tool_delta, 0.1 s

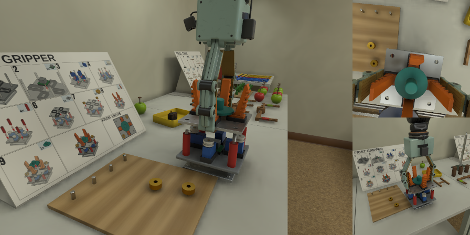R 99 147 471, 0 100 0, 45 0 89, 139. Base. Camera 278, 1 31 95, 100 -2 0

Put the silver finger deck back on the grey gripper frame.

R500498499500500500495 B500500500
